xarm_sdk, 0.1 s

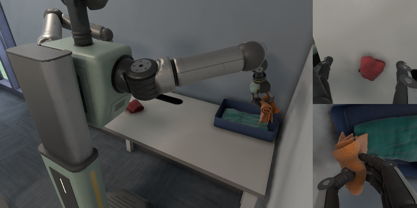R 654 -568 158, 26 -23 -94, -2 97 -24, 9, tips 0 -22 144, 23 -2 145, 0 5 148, -23 -2 145. L 433 256 155, 0 0 -100, 100 -7 0, 126, tips 0 76 145, 23 -103 129, 0 -74 147, -23 -101 131. Base. Camera -426 -589 726, 73 45 -52, 52 -85 -1
right.set_servo_cartesian([653.9, -568.3, 157.6, -165.6, 14.3, -175.4])
right.set_gripper_position(60)
right.move_thumb(0.0, -21.9, 143.6)
right.move_index(23.0, -1.7, 144.7)
right.move_middle(0.0, 4.7, 147.5)
right.move_ring(-23.0, -2.3, 144.6)
left.set_servo_cartesian([433.4, 255.6, 155.4, 179.8, 0.0, 85.8])
left.set_gripper_position(850)
left.move_thumb(0.0, 76.2, 145.1)
left.move_index(23.0, -102.7, 129.0)
left.move_middle(0.0, -73.9, 146.7)
left.move_ring(-23.0, -101.0, 130.6)
base.move(0.0, 0.0, 0.0)

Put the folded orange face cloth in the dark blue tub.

right.set_servo_cartesian([654.3, -557.3, 109.0, -164.5, 14.2, -175.6])
right.set_gripper_position(0)
right.move_thumb(0.0, -3.9, 136.6)
right.move_index(23.0, -7.6, 140.8)
right.move_middle(0.0, -9.9, 140.7)
right.move_ring(-23.0, -9.4, 140.8)
left.set_servo_cartesian([433.7, 255.3, 155.3, 179.8, 0.0, 85.8])
left.move_thumb(0.0, 76.0, 145.2)
left.move_index(23.0, -102.6, 129.1)
left.move_middle(0.0, -74.1, 146.1)
left.move_ring(-23.0, -103.4, 128.1)
